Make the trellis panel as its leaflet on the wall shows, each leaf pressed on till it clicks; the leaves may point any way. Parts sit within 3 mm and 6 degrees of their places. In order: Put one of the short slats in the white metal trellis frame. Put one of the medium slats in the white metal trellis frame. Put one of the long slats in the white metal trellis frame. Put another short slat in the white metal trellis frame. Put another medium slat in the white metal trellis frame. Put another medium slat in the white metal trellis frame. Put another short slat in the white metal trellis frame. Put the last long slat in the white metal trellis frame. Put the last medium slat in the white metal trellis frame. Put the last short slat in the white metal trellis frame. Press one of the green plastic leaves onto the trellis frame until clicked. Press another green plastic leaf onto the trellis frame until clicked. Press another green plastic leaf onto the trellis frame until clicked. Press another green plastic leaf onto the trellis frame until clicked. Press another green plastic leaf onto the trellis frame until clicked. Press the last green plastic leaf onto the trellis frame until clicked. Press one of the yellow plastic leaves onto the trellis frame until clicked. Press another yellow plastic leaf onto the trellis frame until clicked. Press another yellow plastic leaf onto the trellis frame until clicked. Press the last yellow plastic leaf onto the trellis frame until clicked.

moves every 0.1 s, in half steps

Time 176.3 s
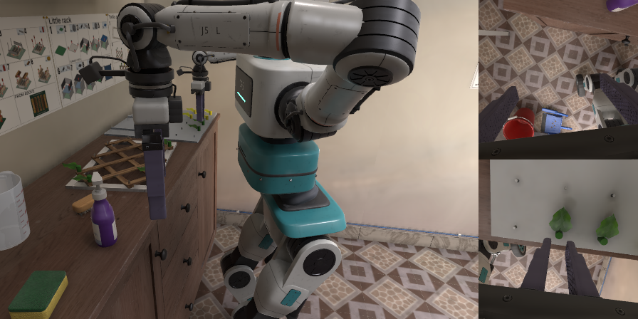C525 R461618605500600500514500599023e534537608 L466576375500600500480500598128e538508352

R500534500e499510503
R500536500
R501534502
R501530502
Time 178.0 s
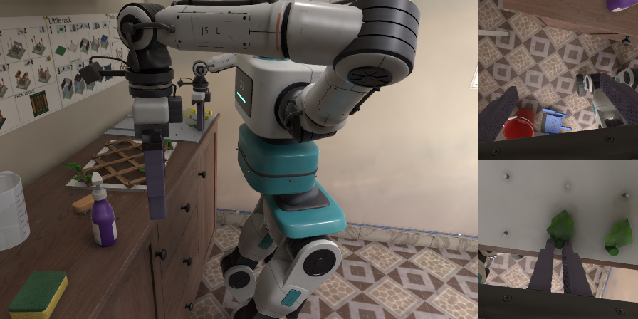C525 R461629605500600500514500599013e532538609 L466576375500600500480500598128e538508352

R500484500
R499466498
R499440498
R495422494e510500498
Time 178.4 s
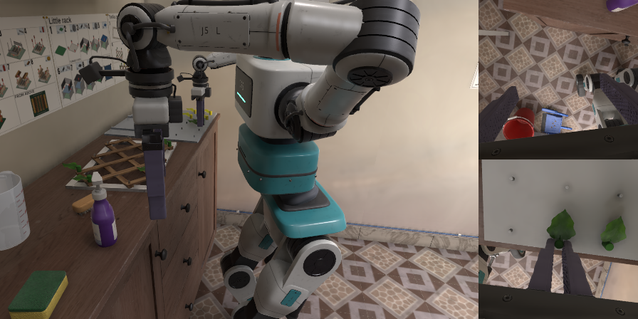C525 R461624604500600500514500599013e534537609 L466576375500600500480500598128e538508352

R477426473500494500500
R456446452500490500500
R442470436499484498500
R433488427499480498500
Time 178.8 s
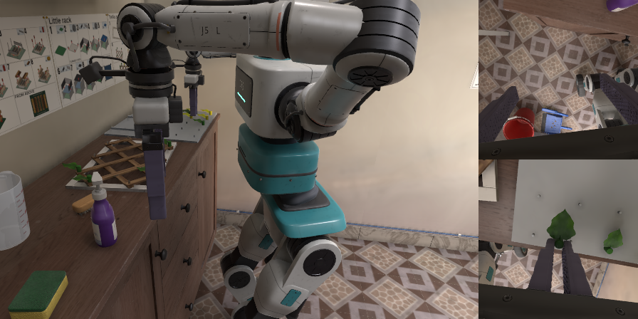C525 R452609596500600500507500600013e526539611 L466576375500600500480500598128e538508352

R433498425500478500500
R433500425500478500500
R433502425498476501500
R433508425500478500500
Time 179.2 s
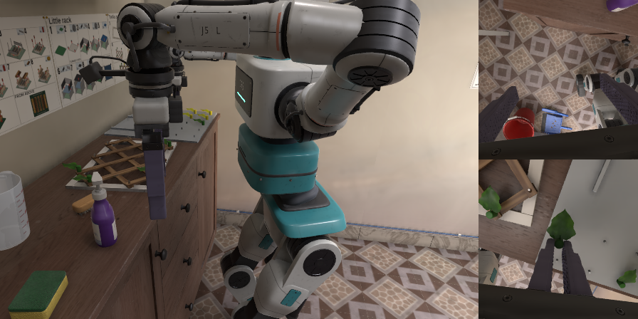C525 R437609579501600500489500599013e505546612 L466576375500600500480500598128e538508352

R437512430500482500500
R443512438501484502500
R459510455499488503500
R473506470
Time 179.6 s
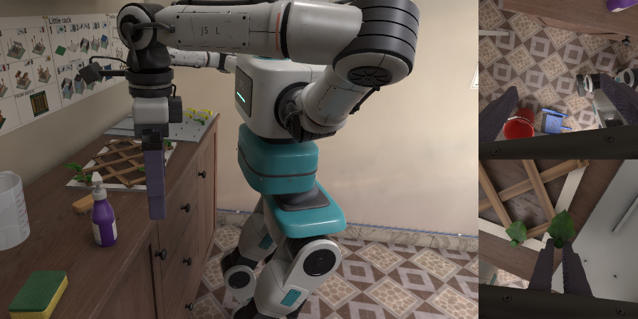C525 R425611566501600501478500597013e487554607 L466576375500600500480500598128e538508352

R487502486500498500500
R495502494
hold
hold
